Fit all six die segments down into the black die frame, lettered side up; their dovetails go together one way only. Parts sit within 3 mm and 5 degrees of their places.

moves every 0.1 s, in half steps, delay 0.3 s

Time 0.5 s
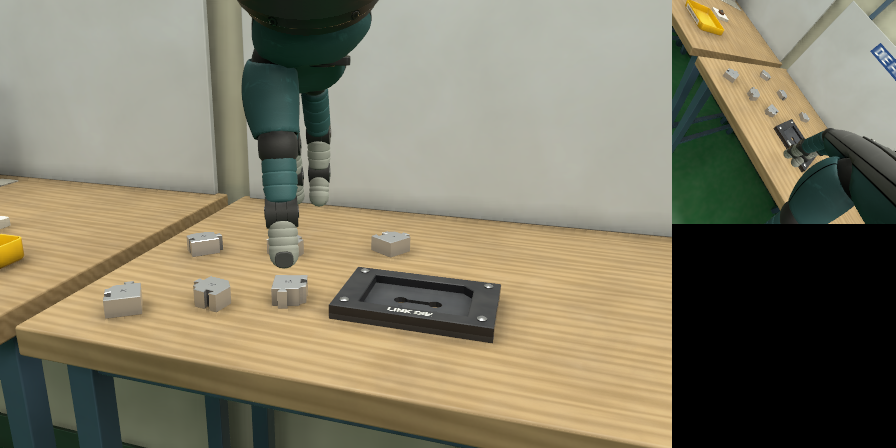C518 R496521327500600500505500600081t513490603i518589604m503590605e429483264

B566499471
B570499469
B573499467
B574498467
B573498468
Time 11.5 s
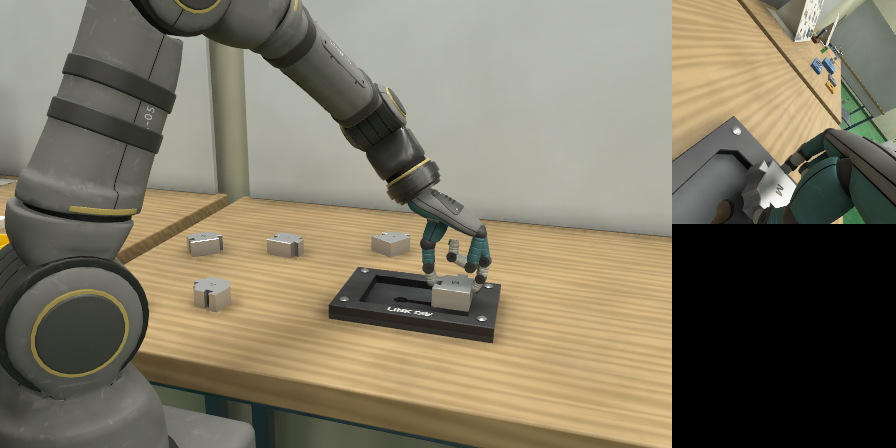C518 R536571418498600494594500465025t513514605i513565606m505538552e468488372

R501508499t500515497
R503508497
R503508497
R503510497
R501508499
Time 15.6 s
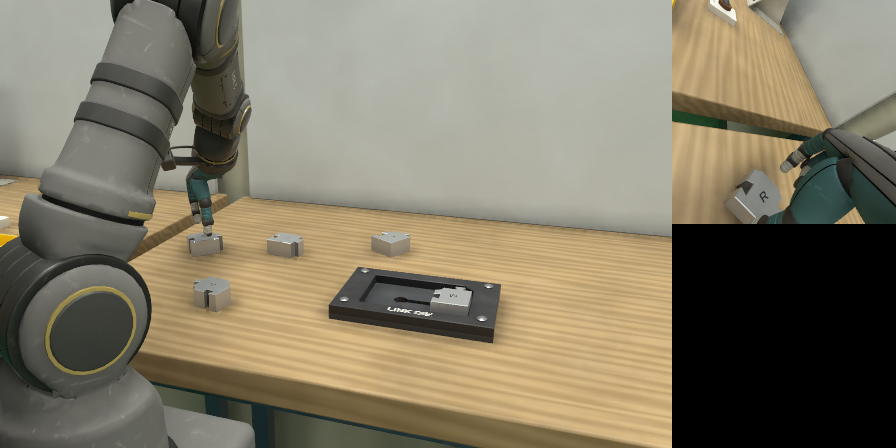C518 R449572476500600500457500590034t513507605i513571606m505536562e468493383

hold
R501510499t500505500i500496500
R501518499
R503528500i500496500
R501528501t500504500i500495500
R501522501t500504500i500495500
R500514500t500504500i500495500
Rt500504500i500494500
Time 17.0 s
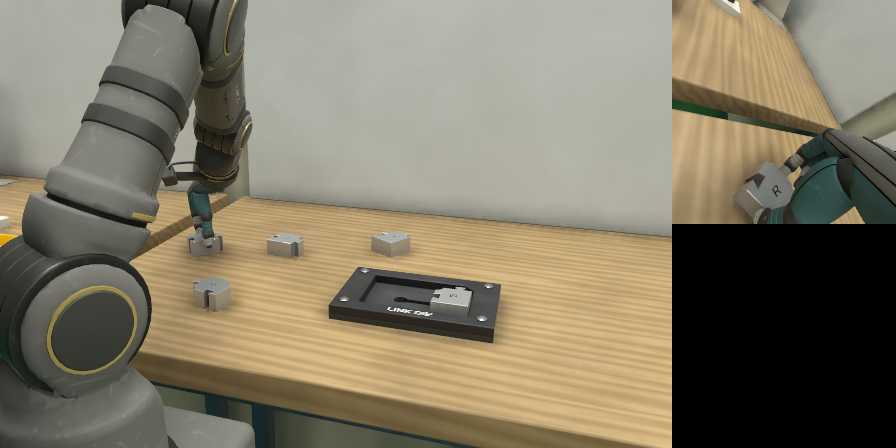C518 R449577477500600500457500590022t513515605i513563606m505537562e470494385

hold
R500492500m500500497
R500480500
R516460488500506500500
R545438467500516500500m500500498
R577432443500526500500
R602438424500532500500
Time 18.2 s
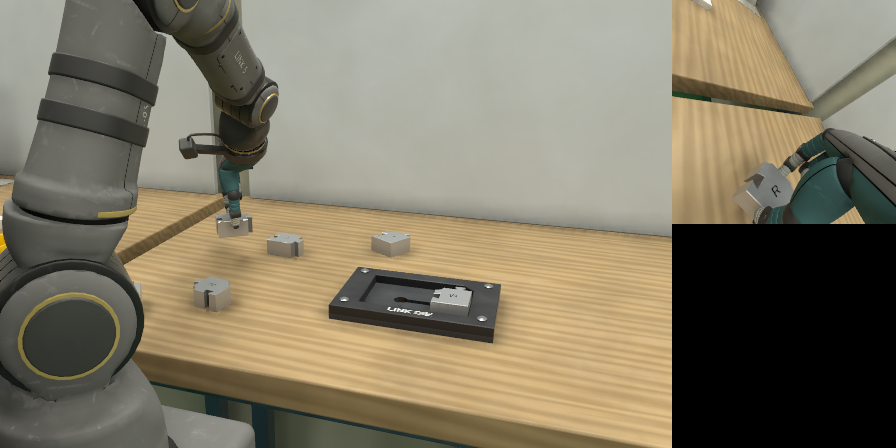C518 R465565465500600501474499597022t513516605i514562605m505537553e464487371

R629492403500536500500
R627496404500536500500
R627500404499536499500
R627502404499534499500
R627506404497534500500
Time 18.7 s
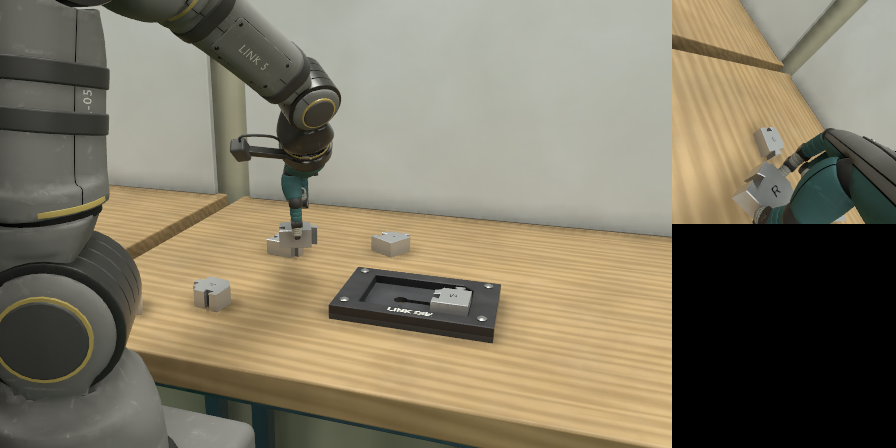C518 R491563446500600500497500600022t513515605i514562605m505538553e453484362

R620510409500534500500
R610514415500532500500
R591516431500526500500
R565516451499518499500
R539514471499512499500
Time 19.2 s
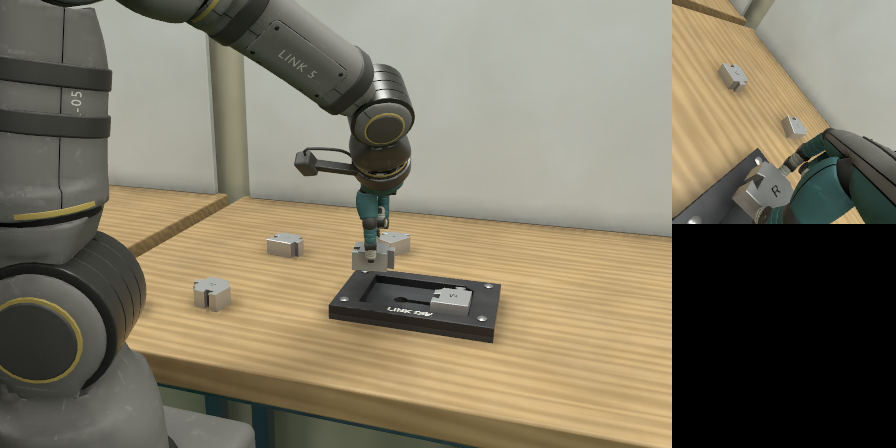C518 R515564427500600500521500598022t513515605i514562605m505538553e455484361

hold
hold
hold
hold
hold
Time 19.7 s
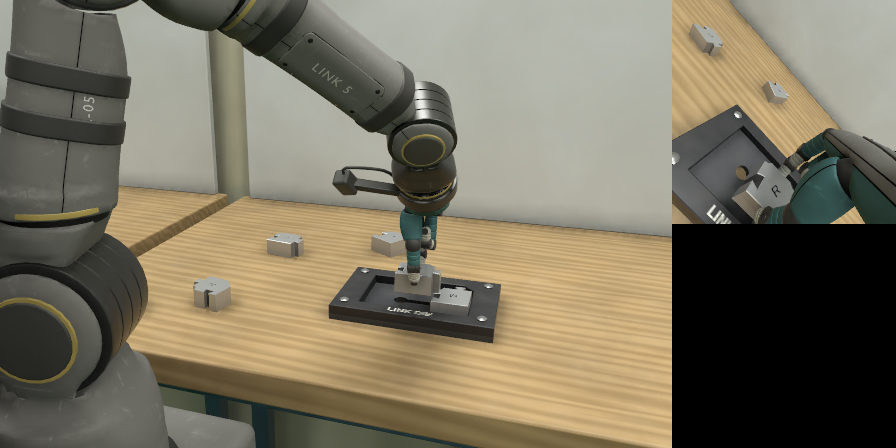C518 R526567419500600500531500595022t513515605i514562605m505538553e460484359

hold
hold
R499498501
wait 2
Rt502515497
R501500501500502500500
R501504501
R501508501
R501512501
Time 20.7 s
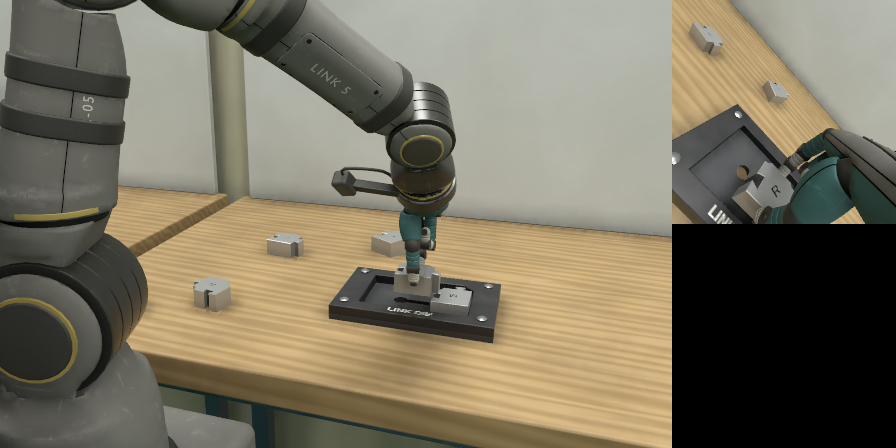C518 R526567419500600500532500595022t513515605i514562605m505538553e460484359

R500512500
R499512501
R499512501
R500512503
R501512501
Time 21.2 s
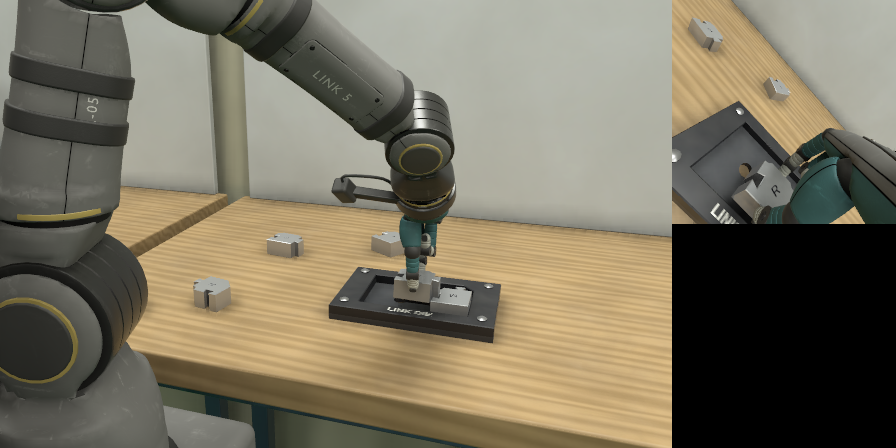C518 R526570419500600500532500595022t514515605i514562605m505538553e461484359

R500512500
R500512500
R500514500
R500514500
R500510500
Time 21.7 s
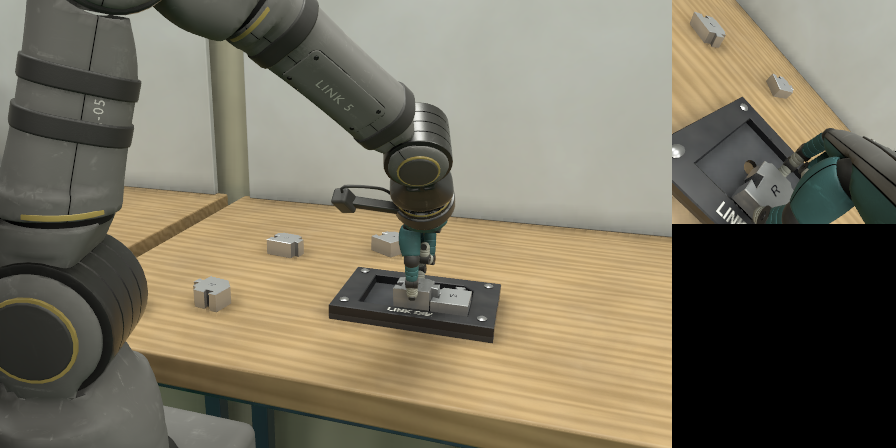C518 R526572419500600500532500595022t514515605i514562605m505538553e463485360

R500506500
hold
hold
hold
Rt500508499i500492499
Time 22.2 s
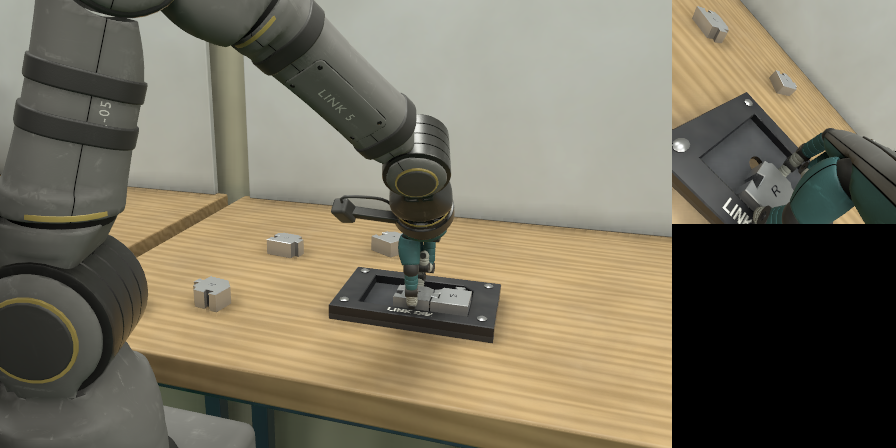C518 R526575419500600500532500595022t514515605i514562605m505538553e464485359

R500498500t500499500i500499500
R500494500i500501500
R500490500t500498500i500501500
R500478500t500498500i500502500
R494468500500496500500t500497500i500502500
R462458504500474500500t500492500i500509500m500499504
R422454506500446500500m500500505
R384462510500422500500m500500505
R365474511500410500500t499497500m500500505
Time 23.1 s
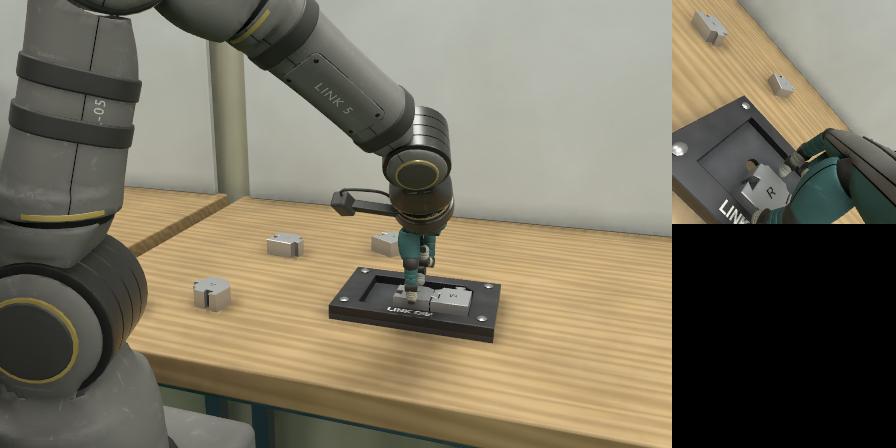C518 R526572419500600500532500595027t513512605i513565606m505538553e462485359

R355486510500404500500m500500504
R352492511499400501500i499501500m500499504
R349494511499400501500e459500507
R349498511499400501500e464500508
R349500511499400501500e468502506
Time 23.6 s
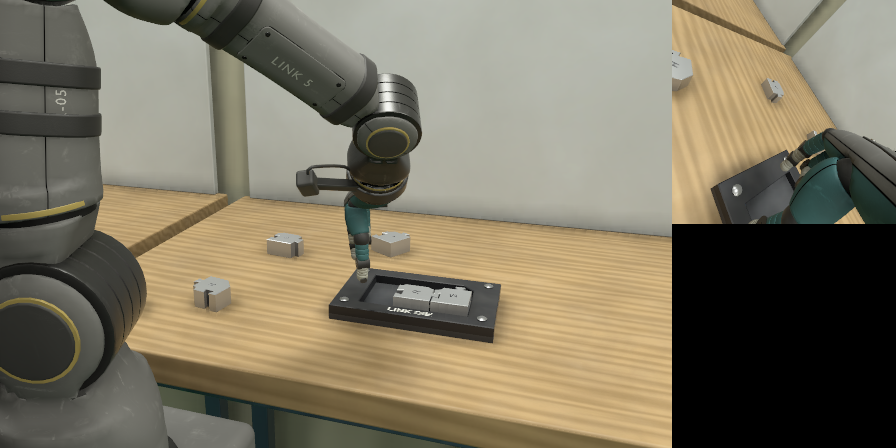C518 R505565421501600500486500599038t513505605i513573606m505537560e451483360

R349504511499400501500
R349506511497400503500
R349508511497400503500
R349510511499400504500
R352514511500402503500
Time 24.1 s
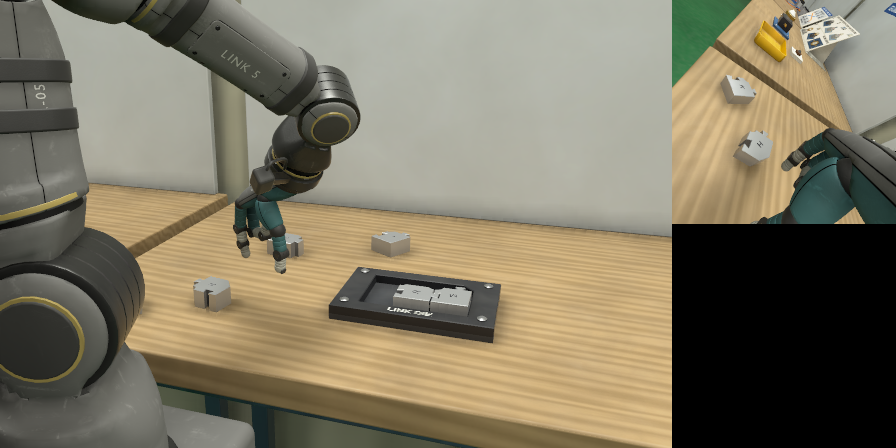C518 R476565423502600500427501568038t513505605i512574606m505536562e443484361

R363520510500408503500
R379524508500418503500
R412526505500438503500
R444526503500456503500
R473518503500476500500
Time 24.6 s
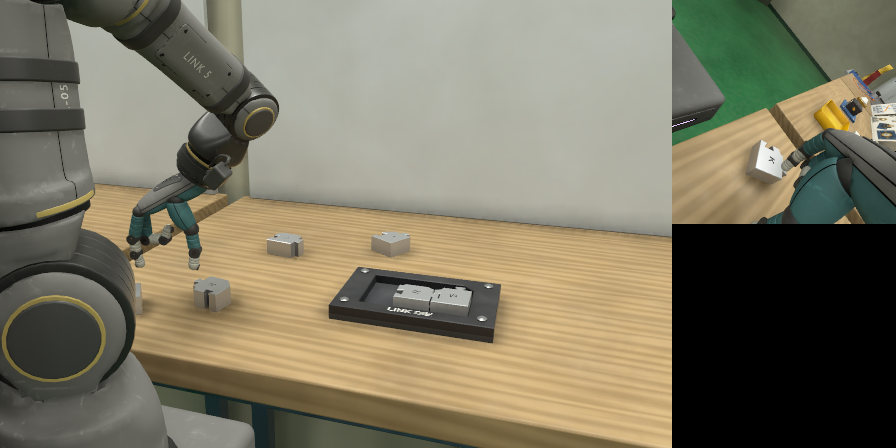C518 R446567424501600500400501507038t513505605i512574606m505536562e447484362

hold
hold
hold
hold
R501510501t500504500i500497500
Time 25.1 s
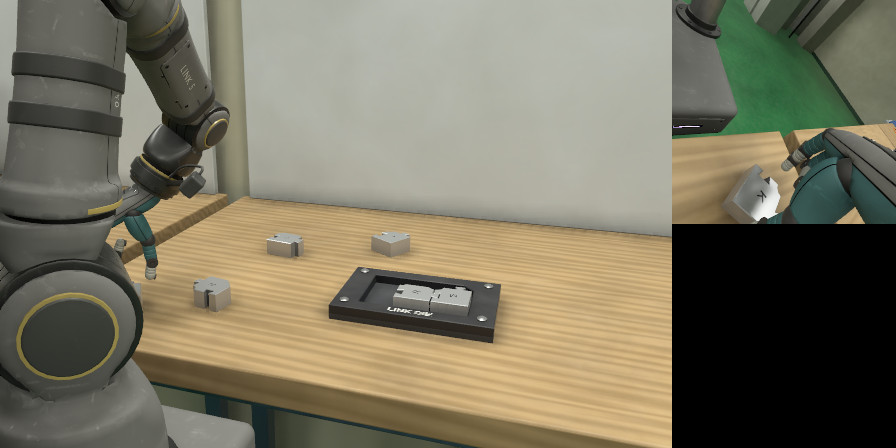C518 R434572425501600500403500477038t513505605i512574606m505536562e456485367

R500520500e525504508
R500528500e532506512
R500526500t500503500i500497500e531508514
R503522500t500503500i500497500e520506510
R501514501i500497500
R503508500t500503500i500496500
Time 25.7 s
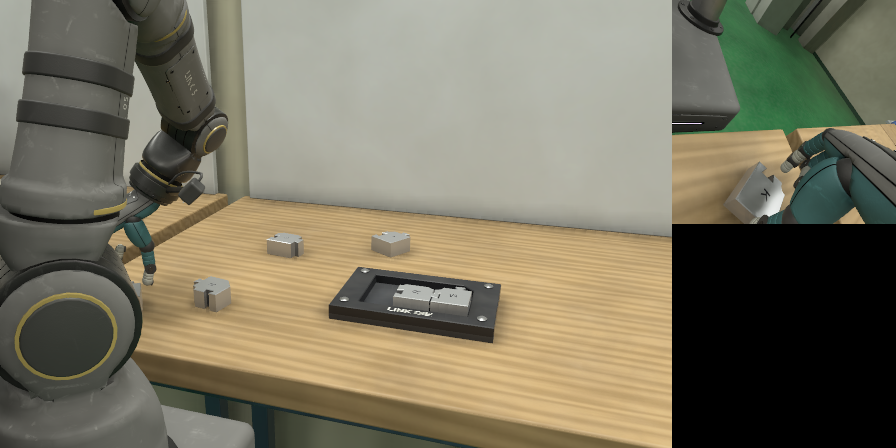C518 R434574425501600500403501476034t513508605i512571606m505536562e459485369

R501502501501500501500t500504500i500496500
Rt500504500i500495500
Rt500504500i500494500
Rt500503499i501495499
Rt500508499i501490498m500500498
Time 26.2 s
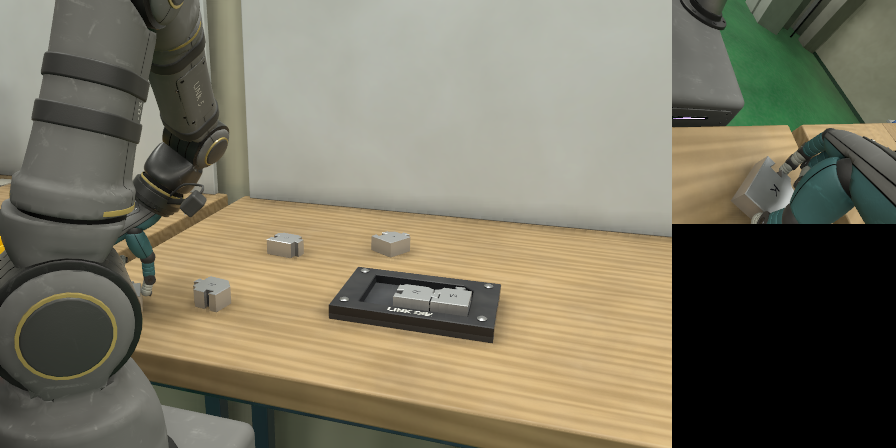C518 R434577425501600500403501476028t513511605i512567606m505536562e462486370

Rt501514498i502485497m500500497
hold
Rt501516497i502485497m500500497
Rm500500497
Ri501485497
Rm500500497
R501498499
hold
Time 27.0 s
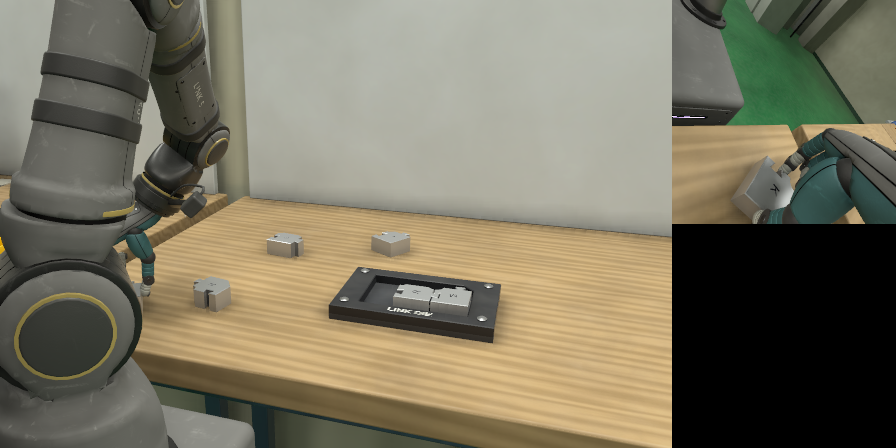C518 R434577425500600500403500476025t513513604i513564605m505536557e462486370

Rt501515498m500500498
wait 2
R503486500
R506470500500504500500m500501499
R533448499500528500500
R561434498499558501500
R596434497499582501500
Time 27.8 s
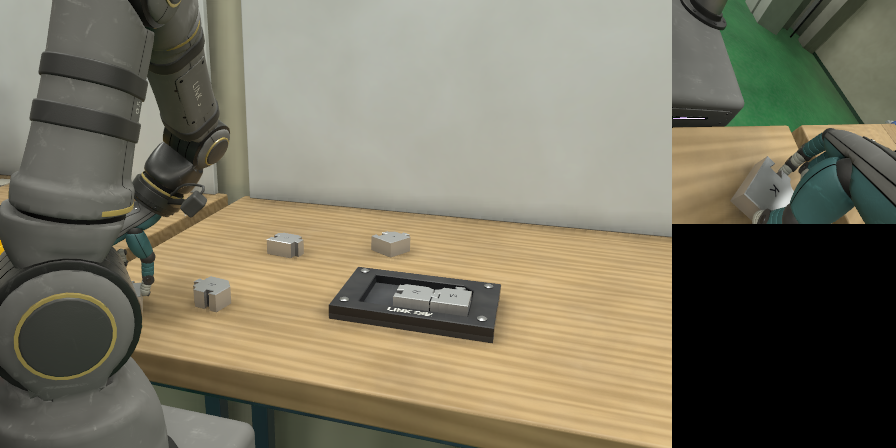C518 R434577425500600500403500476025t513513605i512564605m505536554e462486370

R615446497500594503500
R627464498500598503500
R634476496500598503500
R637484496499598501500
R637488496499598501500
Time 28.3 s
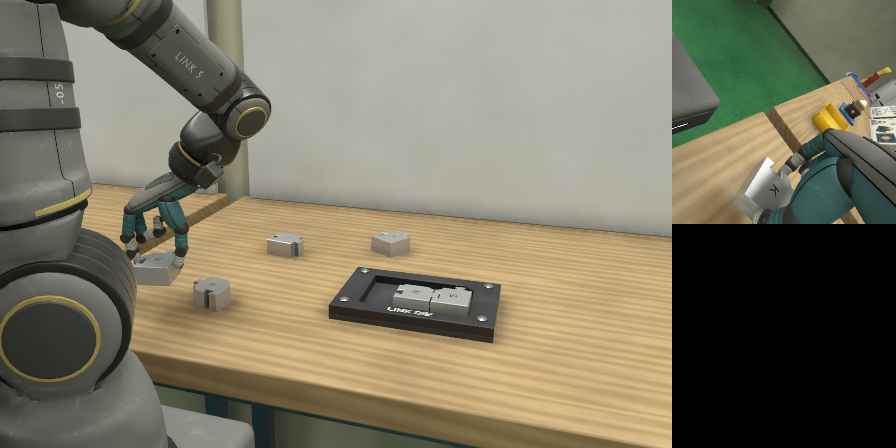C518 R448565425499600500402499520025t513513605i512564605m505537553e444484361

R637492496499598499500
R637494496499600499500e502500507
R637498496497600500500e509500508
R637500496499600501500
R637504496499598501500
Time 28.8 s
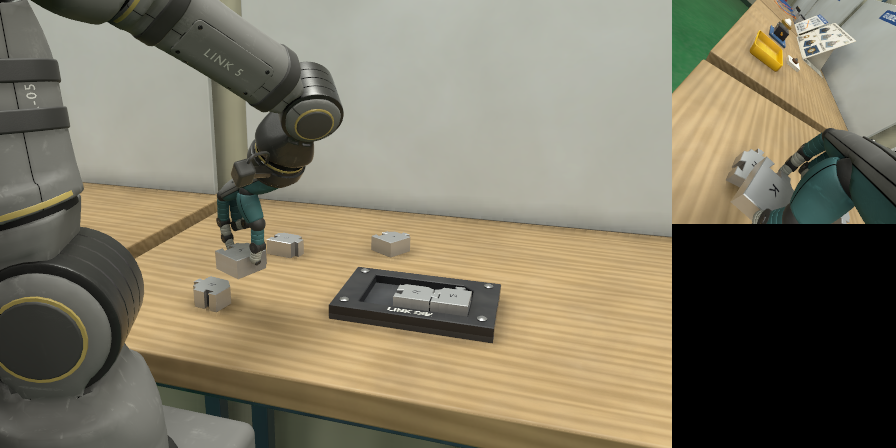C518 R475563424498600501436498577025t513513605i512564605m505537553e441484360

R634506496499598501500
R626512496497592500500
R612514497499582499500
R584516499499562499500
R555516501500544497500
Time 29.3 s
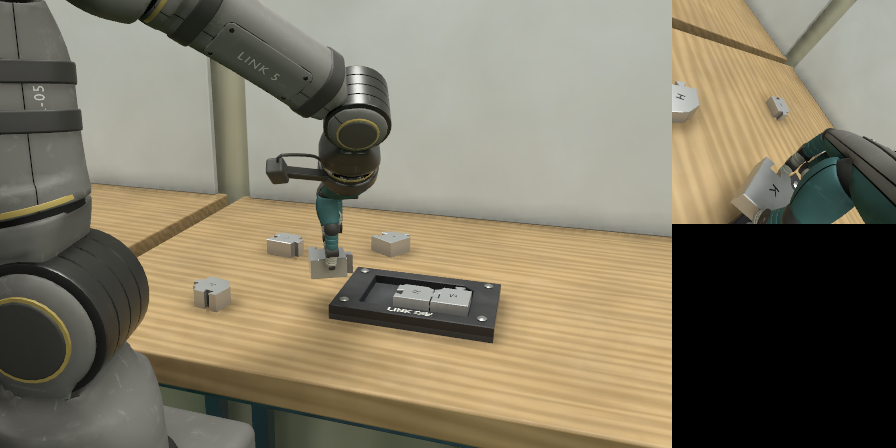C518 R502564423497600501499499600025t513513605i512564605m505537553e445484361

R527512503
hold
R503500503500504500500
hold
R501498501500500500500
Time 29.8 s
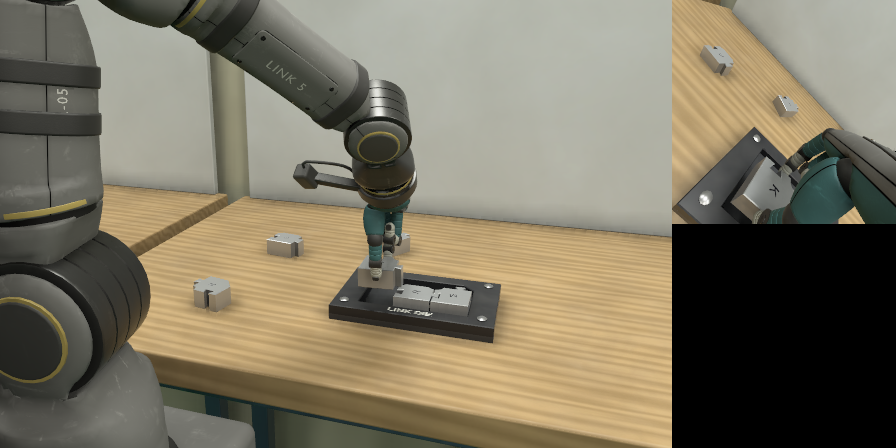C518 R516567423497600501535500594025t513513605i512564605m505537553e452484361

hold
hold
hold
R500498500499500501500
R501502501499500504500
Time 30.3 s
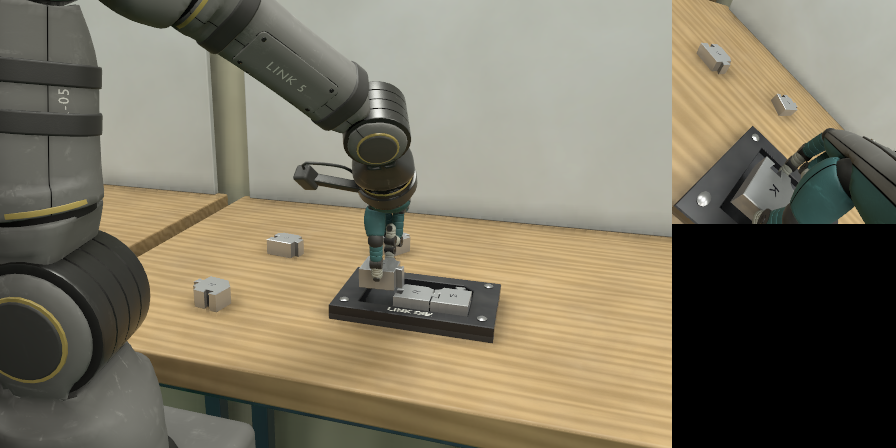C518 R516567423498600501536500593025t513513605i512564605m505537553e452484361

R503506503499500507500
R503510503
R501512501
R500512500
R500512500
R501512499
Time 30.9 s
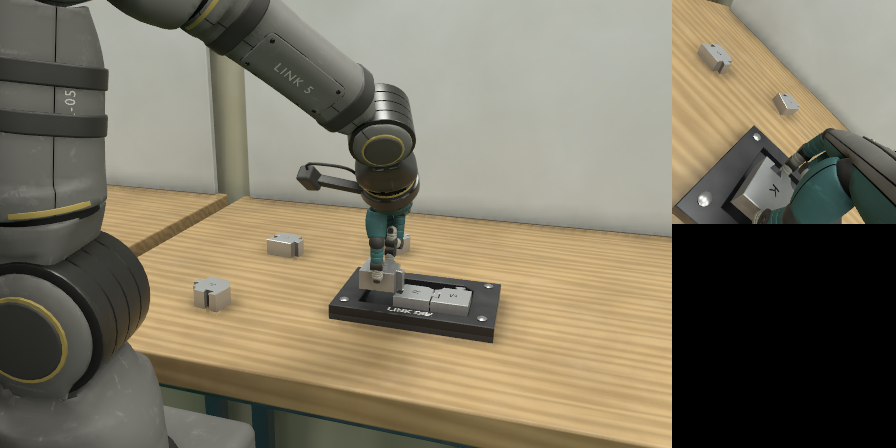C518 R516568423495600501535501593025t513513605i512564605m505537553e454484360

R503514500500498500500
R503512500
R500512500
R500512500
R499514499
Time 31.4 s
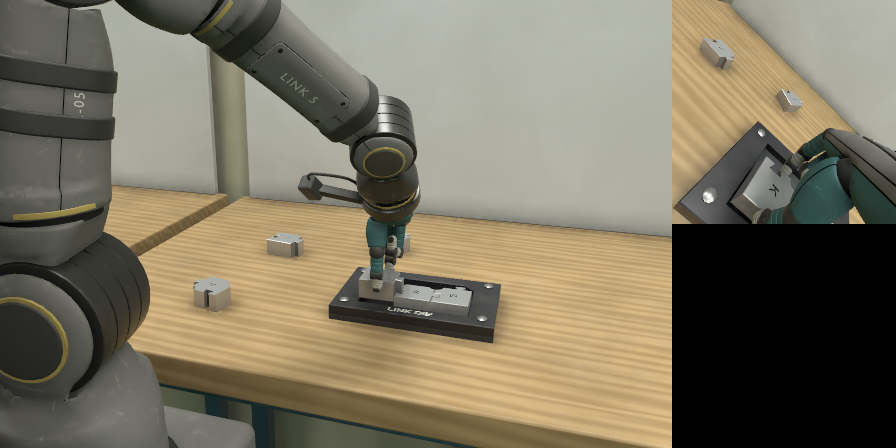C518 R516571423494600501535501594025t513513605i512564605m505537553e456484360

R500514500
R500510500
R500506500
hold
hold
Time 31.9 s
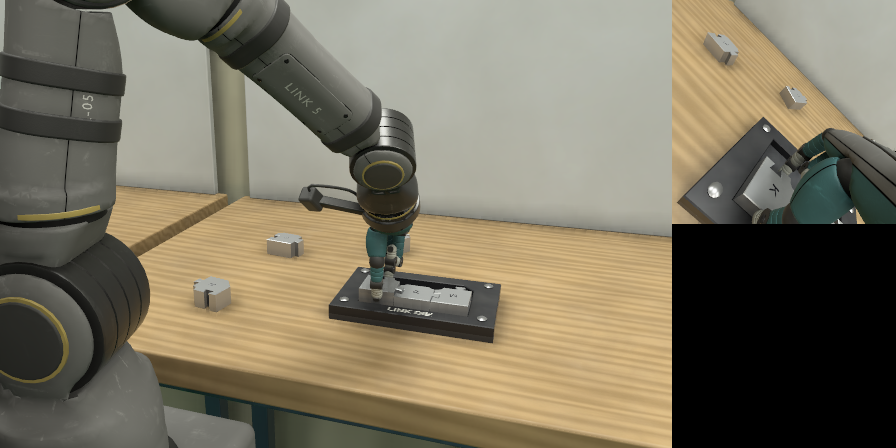C518 R516574423494600501535501594025t513513605i512564605m505537553e459484360

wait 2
Rt500508499i501492499
Rt501500500i500499500
R500494500t500499500i500501500
R500490500t500498500i500501500
R500478500t500498500i500502500
R500466506501498499500t500497500i500502500
R505452537504480493500t500493500i500508500m500499504
R510448573508460485500t500494500m500500505
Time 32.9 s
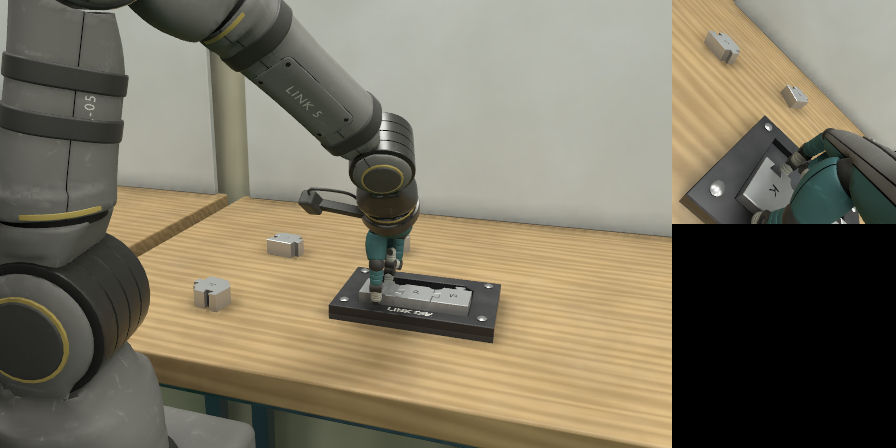C518 R516575423494600501535501594028t513511605i512566605m505537553e459484360

R515456610510442480500i501505500m500500505
R518472631511432475500t500499500m500500505e612528503
R520486640511428472500m500500505e630544516
R522496645511426470500e630556534
R522504647509428468500
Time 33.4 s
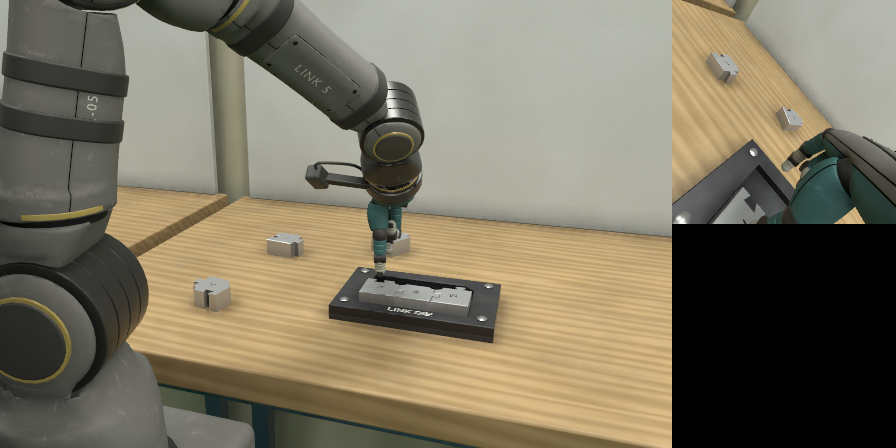C518 R517566432500600503519497598038t513505605i512574605m505537557e461485360

R520512646506428466500
R520524635504434466500
R516532615502442467500
R511536582501456474500
R506534551500470482500
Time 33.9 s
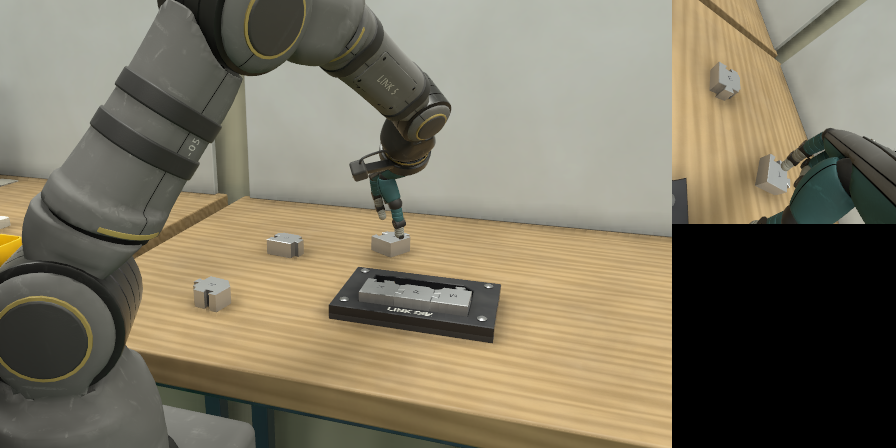C518 R521565460516598513468493595038t513505605i513574605m505537562e485495368

R503524524501484490500
hold
hold
hold
hold
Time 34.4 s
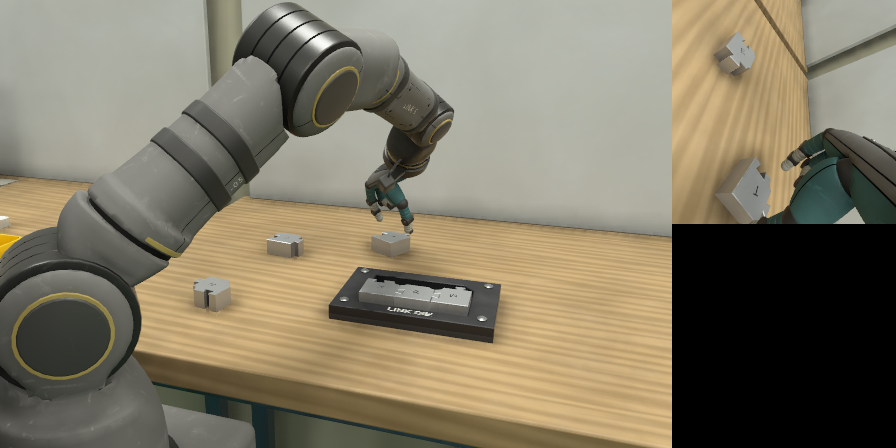C518 R524571476527594520441500581038t513505605i513574605m505537562e493507381

R501508501t500503500i500496500
R501518501500498500500
R500526500t500503500i500495500
R500528500t500503500i500495500
R500522500t500503500i500495500
R500516500t500503500i500495500
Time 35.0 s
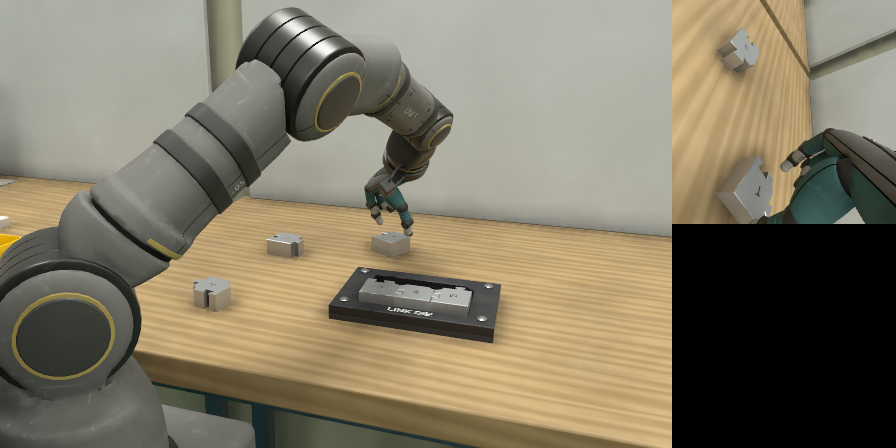C518 R524573477527594521440500580035t513507605i513571605m505537562e494508381

Rt500503500i500495500
Rt500504500i499500500
Rt500504500i500501500
Rt500500499i500498500
Rt500505499i501491499m500500499
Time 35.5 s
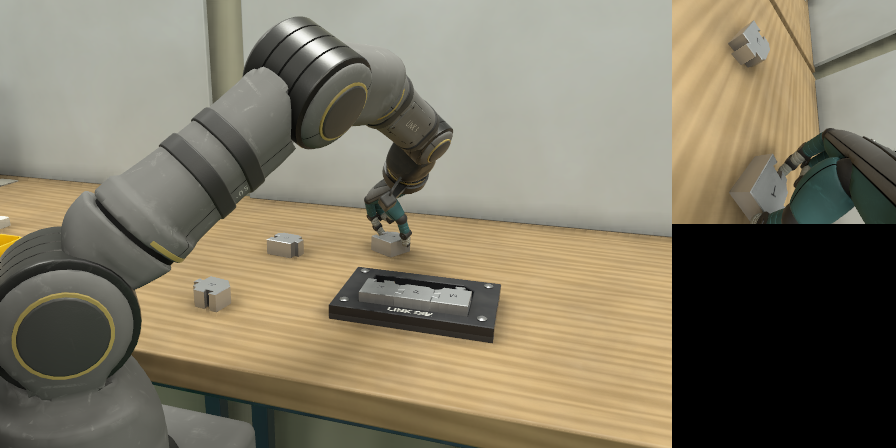C518 R524577477527594521439500580028t513510605i513565606m505537562e495510382

Rt500510499i501485498m500500497
Rt501514498i502484497
Rm500500497
R501492499t501515498i502484497m500500497
R501478499
R500460494500518500500m500500497
R496444489501548499500
R493442478501576499500
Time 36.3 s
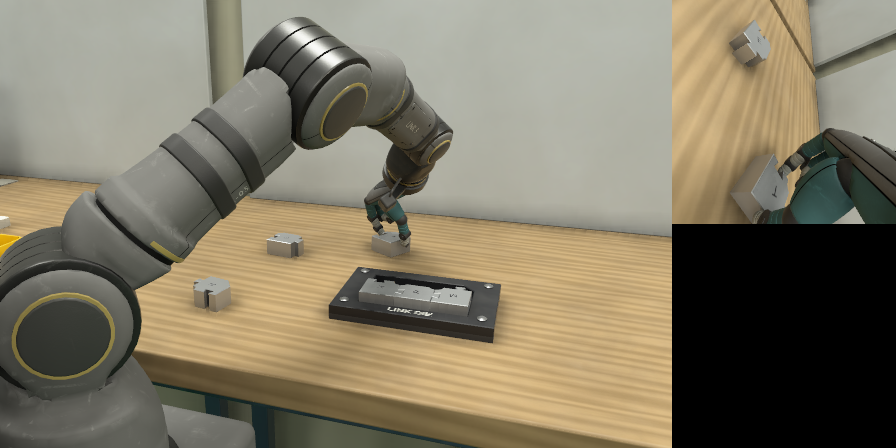C518 R524577477527594521439500580025t513513604i513564605m505537558e495510382

R491448462501594499500m500500498
R490458451501602499500
R491464444503604500500
R492470440503606500500m500501498
R492474437504604501500
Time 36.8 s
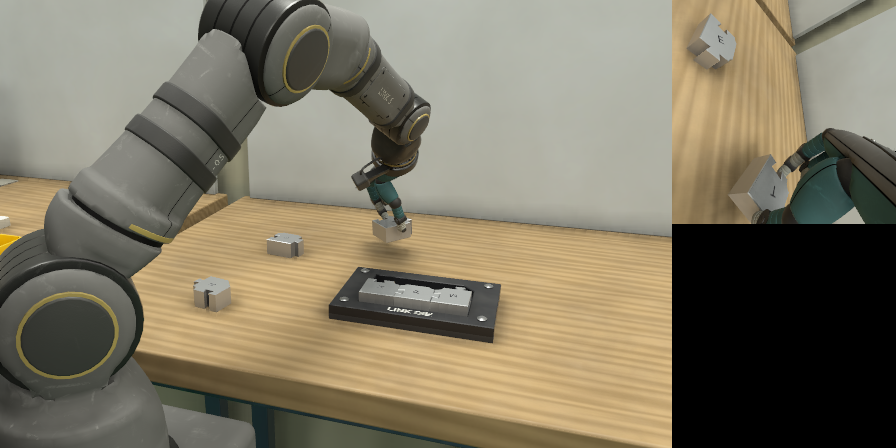C518 R523569474533594511468500595025t513512605i513563606m505537555e484499379

R493478435504606501500
R496482435504606498500
R496486435504606498500
R499492435501606499500
R497496434501606499500
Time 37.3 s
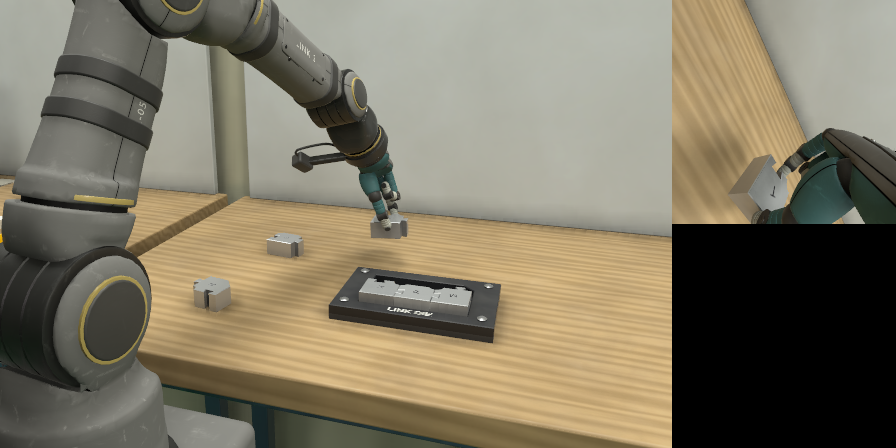C518 R521564461531594488538499593026t513512605i513563606m505538553e460489380

R497498434500606500500
R496502432501606501500
R496506432500606503500
R496510435500600503500
R496514441499592504500
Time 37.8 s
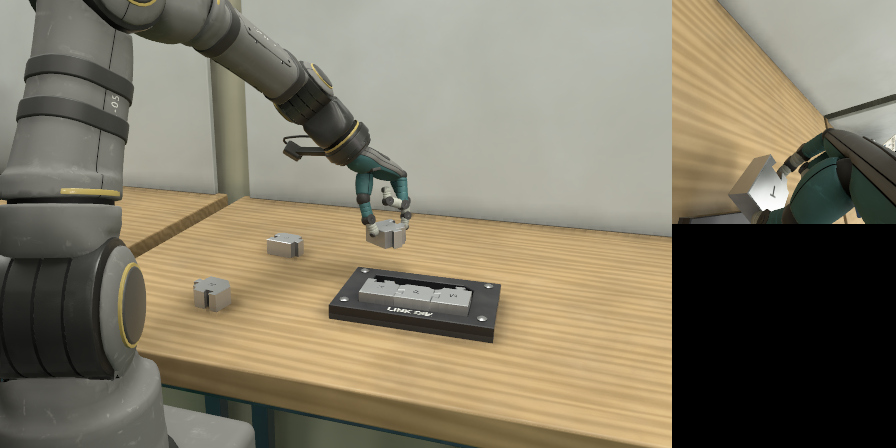C518 R520563448516595474589497545026t513512605i513563606m505538552e452490384

R499516453500576503500
R499516467500558503500
R500512482499536501500
R499506492499520501500
hold
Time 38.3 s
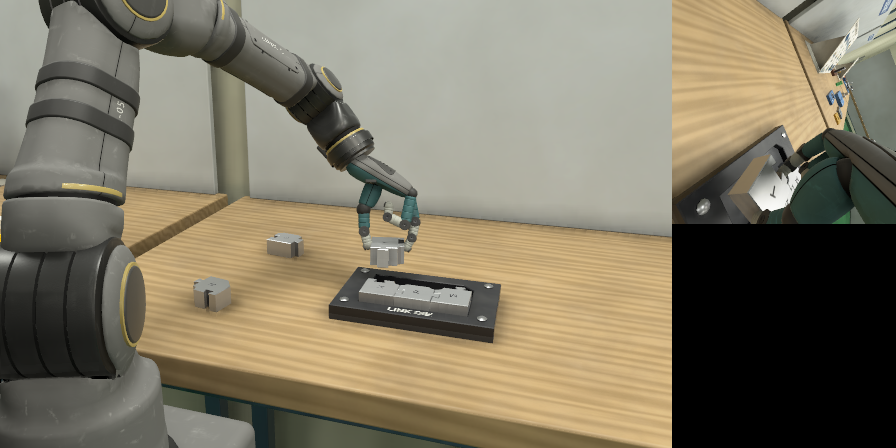C518 R519566435495596472598499480026t513512605i513563606m505538552e452494391

hold
hold
hold
R503500497503498500500
R504502496504498498500
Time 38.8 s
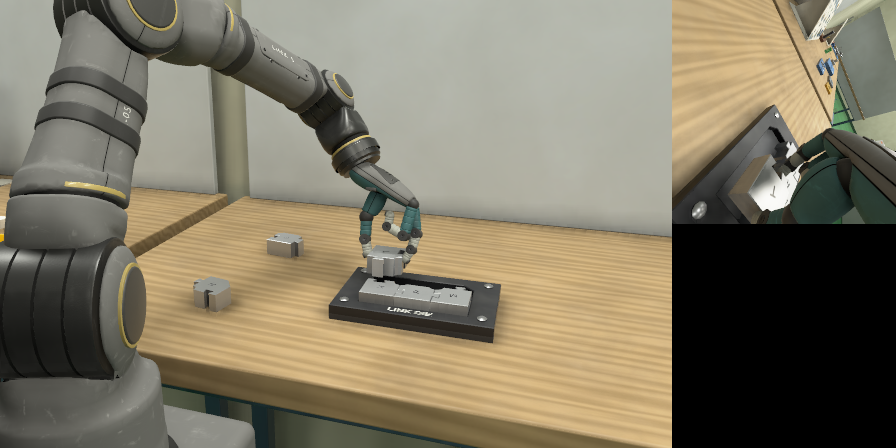C518 R518567433489596473593500464026t513512605i513563606m505538552e453496394

R504506496
R503508497504500498500
R501510499
R501512499
R501512499
R500512500
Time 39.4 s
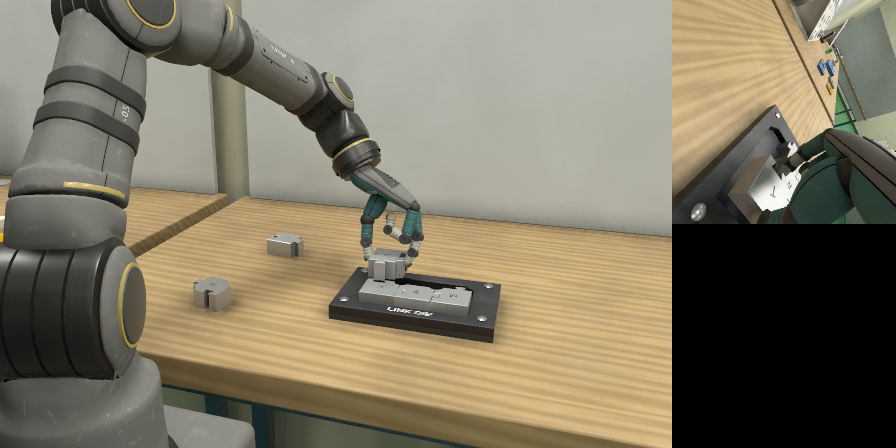C518 R519569433490596475594500465026t513512605i513563606m505538552e453495393

R500512500
R500512500
R500512500
R501512501
R501512501
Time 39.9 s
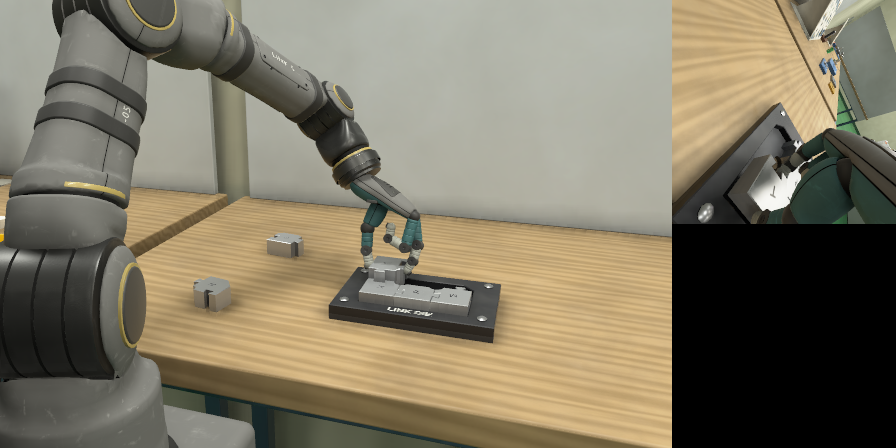C518 R519571433491596475593500464026t513512605i513563606m505538552e453496394

R500512503
hold
hold
hold
hold
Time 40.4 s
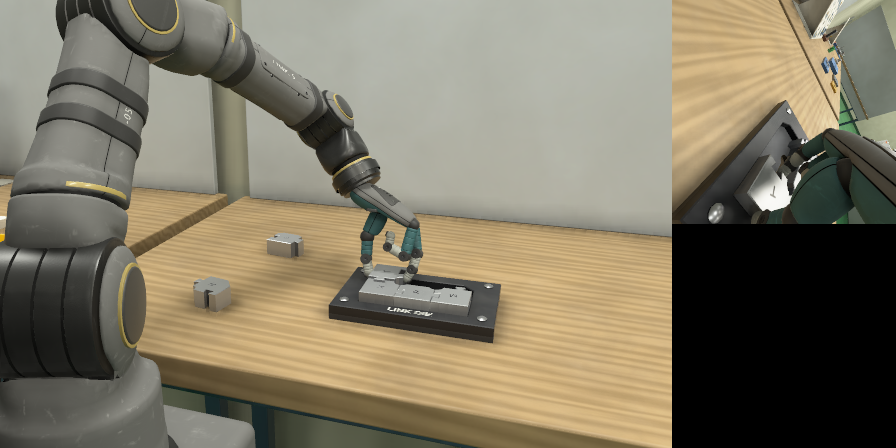C518 R519574433491596475593500464026t513512605i513563606m505538552e453496395

R500500500t501508499i501492499
R500498500t500499500i500499500
R500494500i500501500
R500490500t500498500i500501500
R500478500t500498500i500502500
R496468499t500497500i500502500
R463454497504504498500t500493500i500510500m500499504
R422450495510506495500t500490500i500512500m500498506
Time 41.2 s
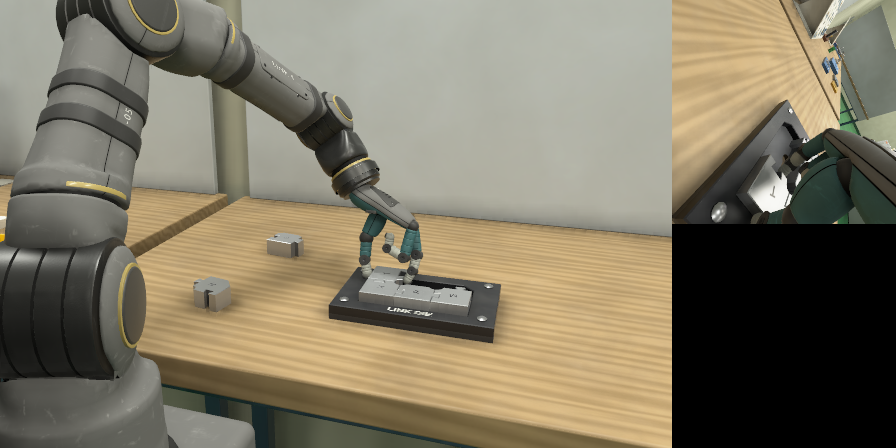C518 R519574433491596475593500464029t513511605i513565606m505538552e453496395

R382458492514508493500t500493500m500499507
R359470490515510492500m500500505
R349486490515512492500m500500504
R345496491516512490500
R342504491518512492500m500500502
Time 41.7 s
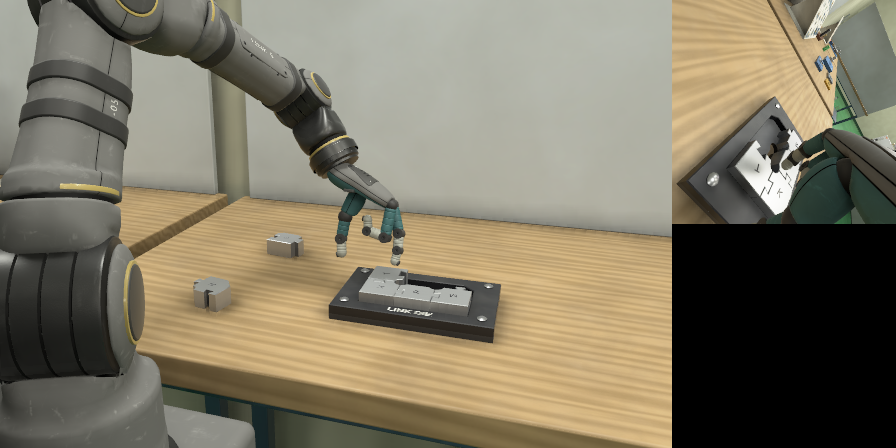C518 R509566432492598480593500462042t513502605i513577606m505536558e449491387

R345512491517512493500
R356520490515510495500
R376528492512510495500
R410532493511508496500
R443532495
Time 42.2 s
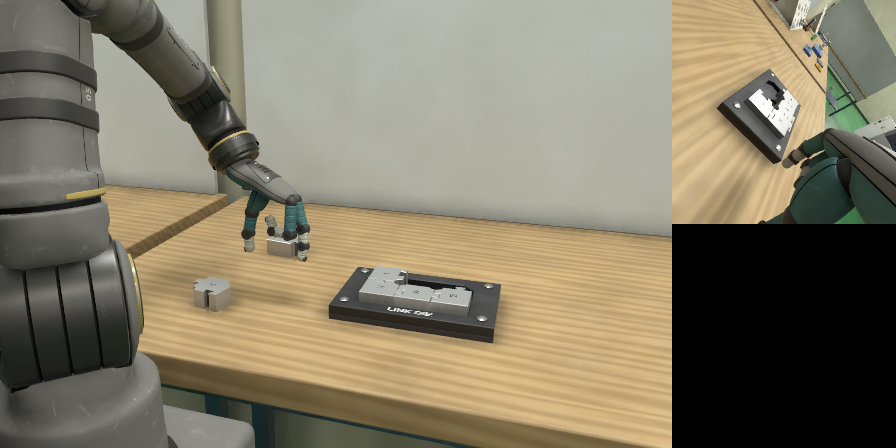C518 R479565431497600492589499455044t513501605i513578606m505536562e445486373

R473522497
R490512499
hold
hold
hold
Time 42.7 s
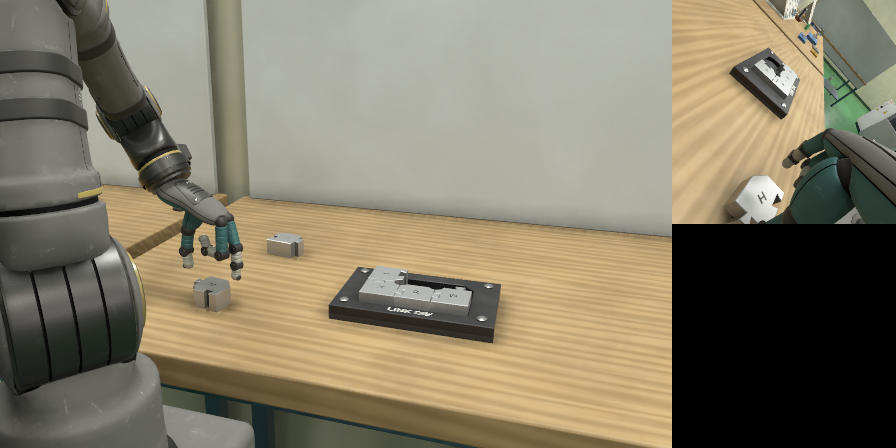C518 R461571430500600499587500451044t513501605i513578606m505537562e442486372

R501508501t500502500i500499500
R503518500501500499500t500504500i500497500
R503526500
R503528500t500504500i500497500
R500522500t500503500i500497500
R500516500t500503500
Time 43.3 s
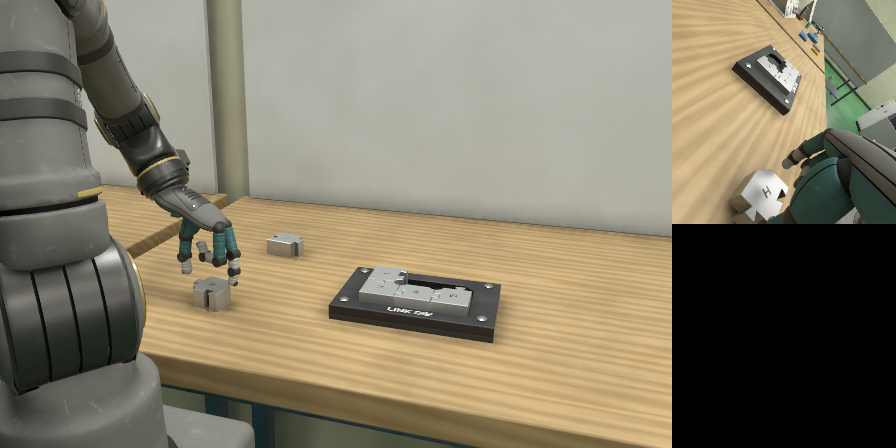C518 R461573430500600500587500451041t513503605i513576606m505537562e442486373

Rt500503500i500497500
Rt500503500i500497500
Rt500503500
Rt500503500i500497500
Rt500499500i500497500
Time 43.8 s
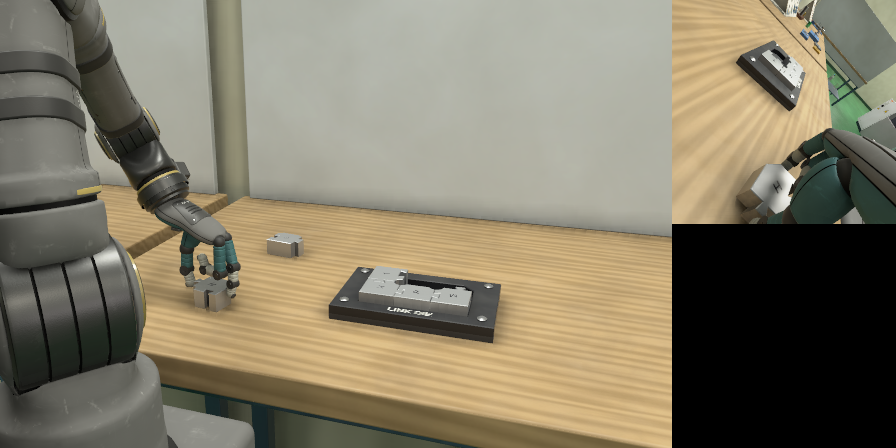C518 R461577430501600500587500451035t513507605i513572606m505537562e441487375

Rt500501500i500501500
Rt500506500i500495500m500500499
R501500501t501512499i501490499m500500497
Rt501515498i501486498
Rm500500497
Rt501516498i501485498m500500497
R503496500
R503484500t501515498m500500497
R508468499
R541444499500498500500
R583428496500494500500m500500498
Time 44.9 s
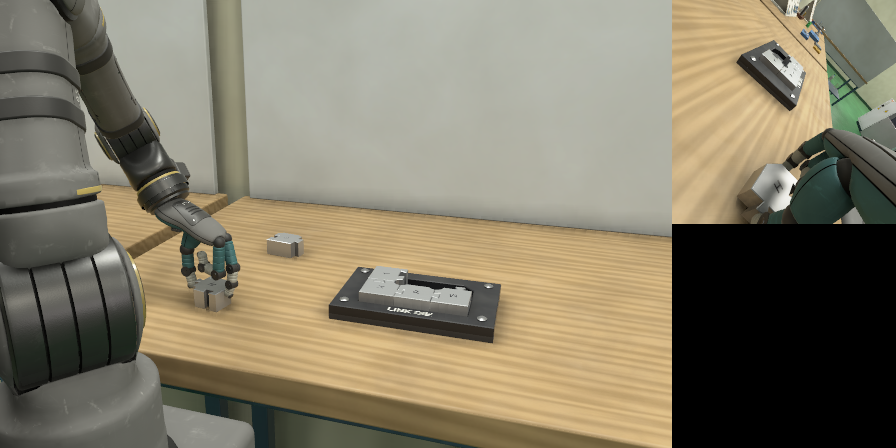C518 R461577430500600500587500451030t513510604i513569605m505537557e440487375

R627430495500490500500
R654446495500490500500
R665464494500488500500m500501498
R671478494500488500500
R674486493500488500500
